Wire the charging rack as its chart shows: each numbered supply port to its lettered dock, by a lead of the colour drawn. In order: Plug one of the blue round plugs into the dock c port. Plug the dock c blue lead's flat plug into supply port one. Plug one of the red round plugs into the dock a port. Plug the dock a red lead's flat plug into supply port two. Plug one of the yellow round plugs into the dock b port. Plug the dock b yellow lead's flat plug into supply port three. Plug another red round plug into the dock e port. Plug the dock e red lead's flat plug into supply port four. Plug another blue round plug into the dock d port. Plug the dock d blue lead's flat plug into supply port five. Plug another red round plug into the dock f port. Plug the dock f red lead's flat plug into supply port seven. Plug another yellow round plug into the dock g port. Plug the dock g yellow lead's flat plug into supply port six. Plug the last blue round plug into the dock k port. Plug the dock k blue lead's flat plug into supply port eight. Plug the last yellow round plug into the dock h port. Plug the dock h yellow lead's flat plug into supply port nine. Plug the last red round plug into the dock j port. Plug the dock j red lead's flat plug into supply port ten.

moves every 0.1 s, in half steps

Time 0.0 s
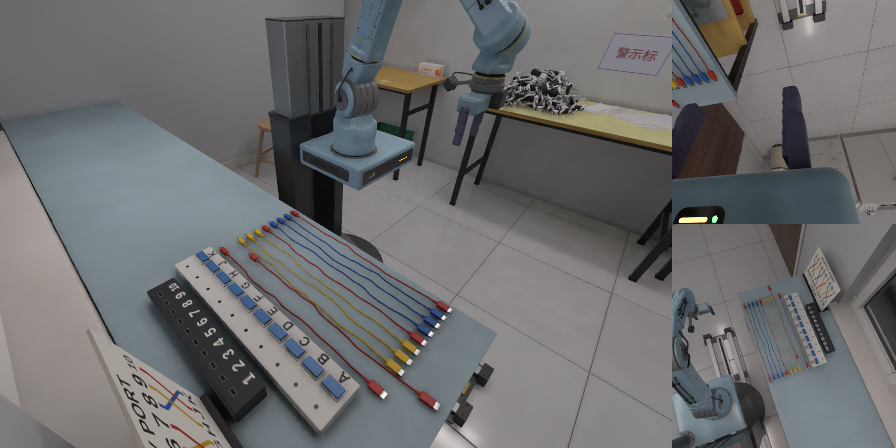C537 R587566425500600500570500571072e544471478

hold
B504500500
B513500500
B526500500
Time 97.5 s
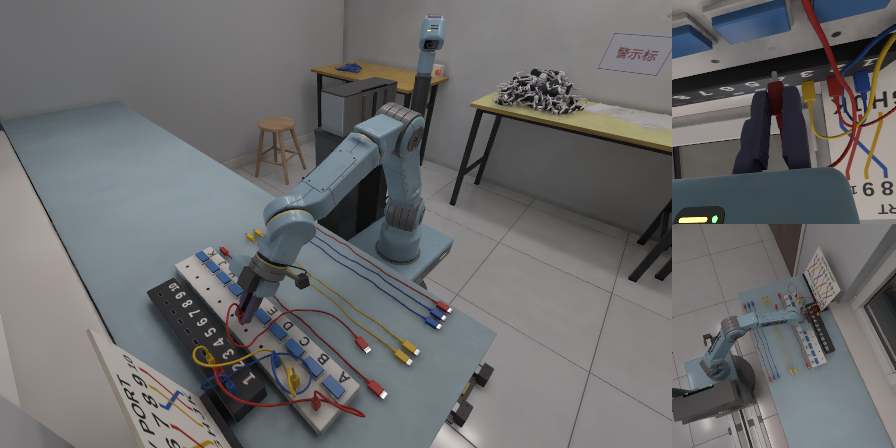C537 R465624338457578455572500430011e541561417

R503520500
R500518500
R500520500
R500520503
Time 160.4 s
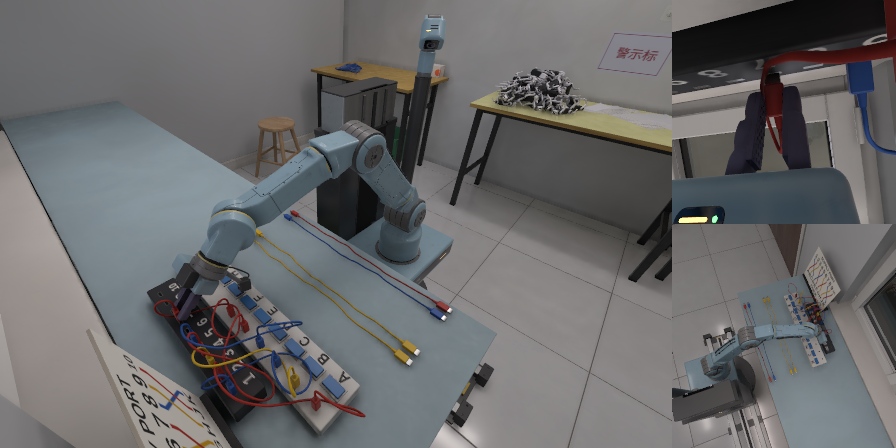C537 R433626342450571450572501430015e521571416

hold
R500510500
R500514500
hold
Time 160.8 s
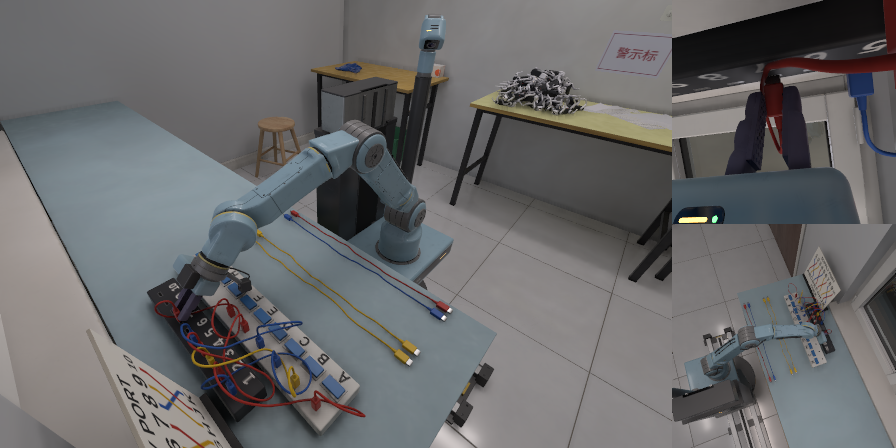C537 R433626342450570449572501430015e521571416

hold
R500518500
R500522500
R500526500
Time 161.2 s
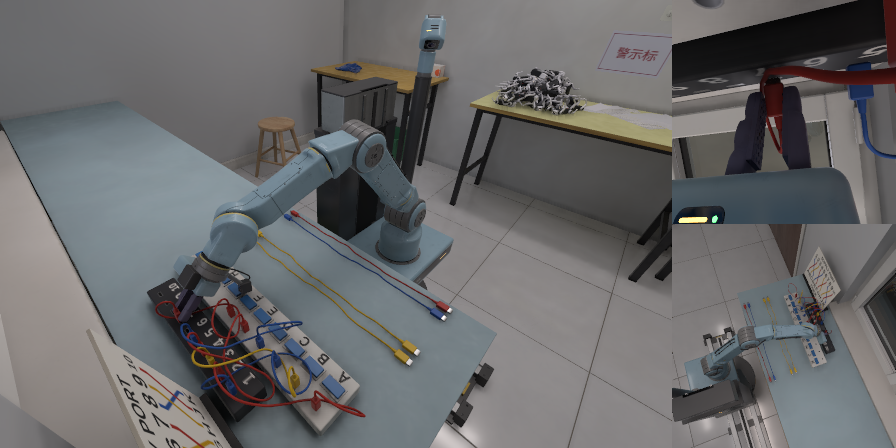C537 R433627342449569449572501430015e521571416

R500530500
hold
R500522500
hold
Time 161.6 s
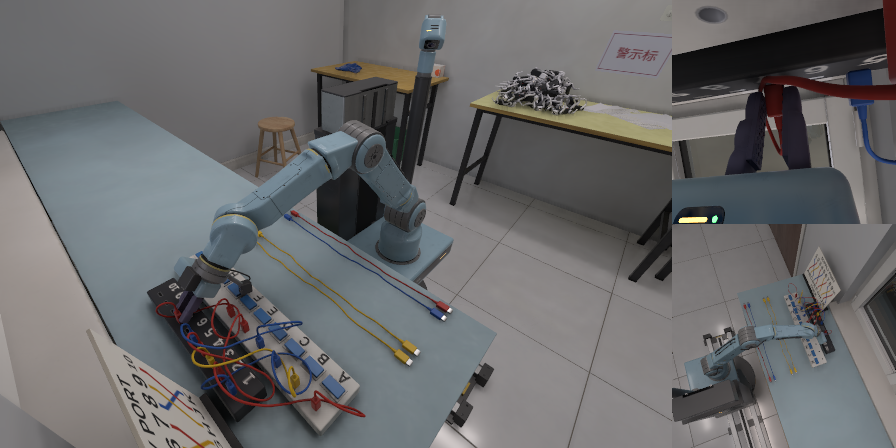C537 R433628342450570449572501431015e520571416

hold
R500510500
R500498500
R500496500
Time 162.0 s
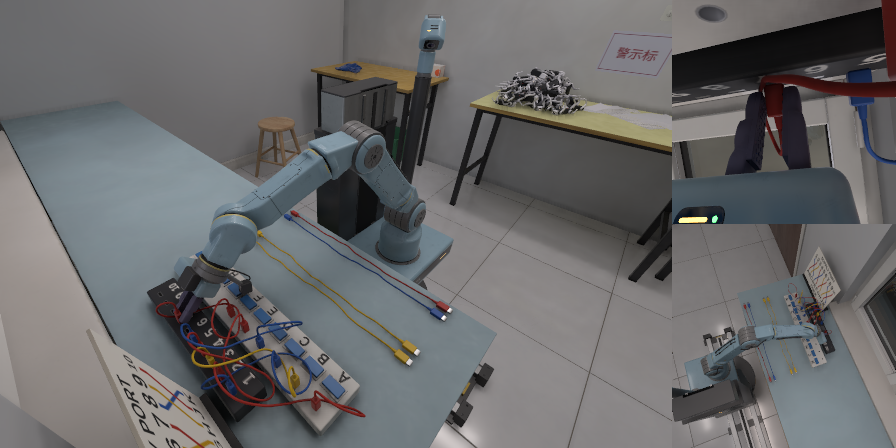C537 R433628342450571450572501430015e521571416

hold
hold
R500496500499500501510
R500496500499500501504
hold
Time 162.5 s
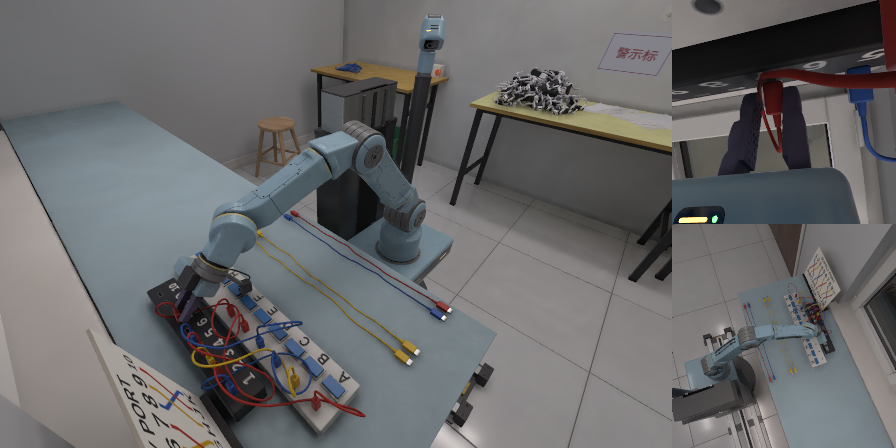C537 R434627342450570449572501430019e521571416

hold
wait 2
R504498504
R510490510
R520474520
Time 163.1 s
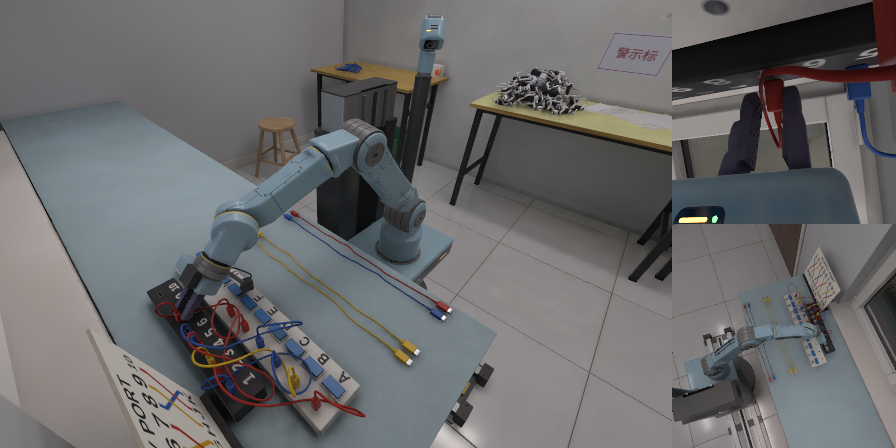C537 R435626343450570449572501430019e522570417

R531458531
R537448536506496500500
R536454535514492500500
R530462532520488500500
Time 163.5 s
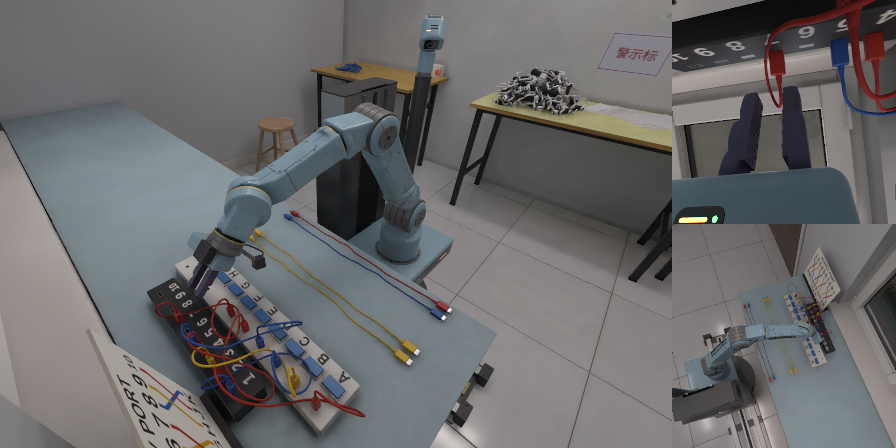C537 R442617350451573451574504432019e529562424

R524466527527482501500
R521472524531480500500
R523474522533480498500
R521476527534480500500
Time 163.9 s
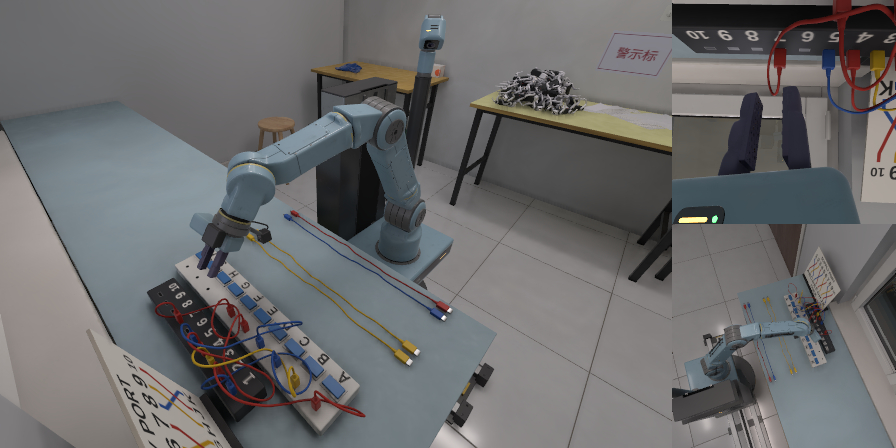C537 R447610356457582462582517446019e533560425

R519480530533480501500
R516486535533480501500
R513494541534480500500
R510498544533480498500
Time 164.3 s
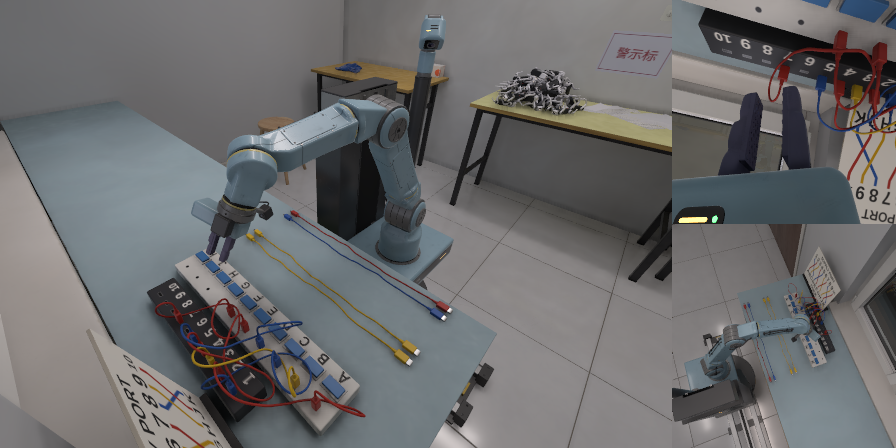C537 R451607364462589477589529465019e534559426

R509502545531480500500
R510502547533480501500
R510502547534480500500
R508500547534480500500
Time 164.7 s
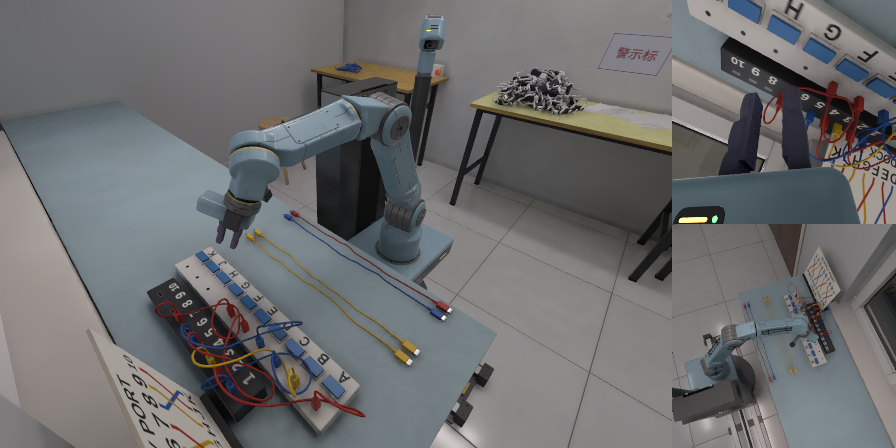C537 R453607374464593494593535487019e535558427

R508500547533482501500
R509500545533482501500
R509498545534480500500
R508502544533480498500
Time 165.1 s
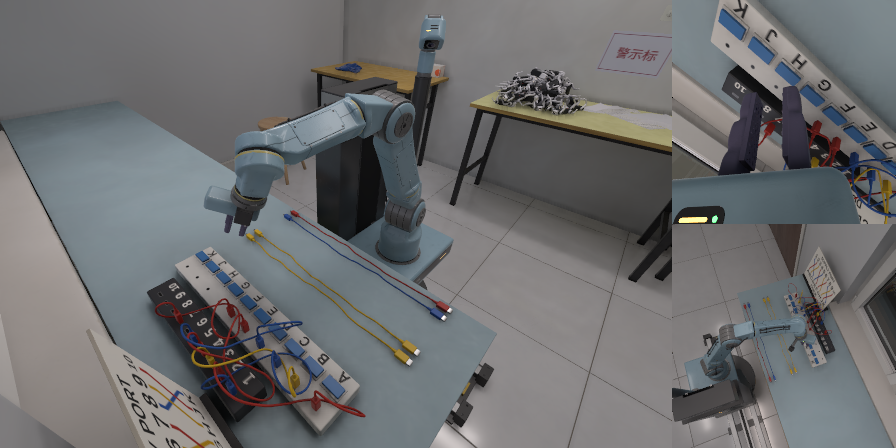C537 R455607384463592512593536510019e538557428

R508508544531480500500
R506514540533480501500
R506522534533480501500
R505528532533480501500
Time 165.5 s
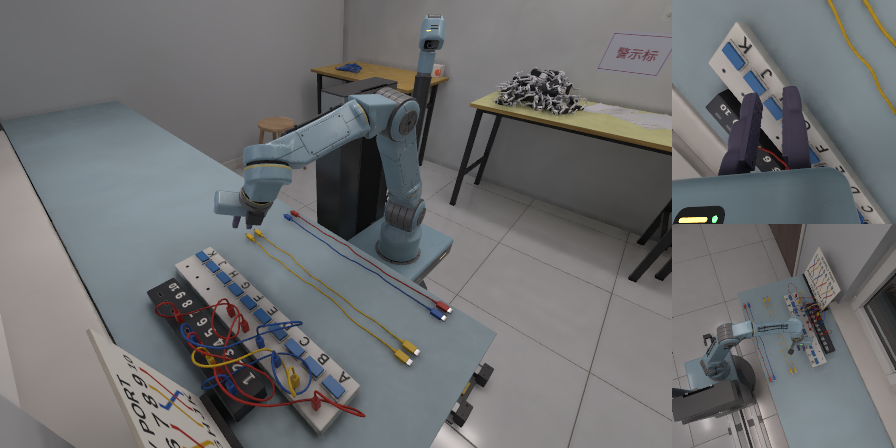C537 R456610393460587528589531532019e540556429

R506528534533480501500
R506528531531480500500
R505528532534480500500
R505528532534482500500
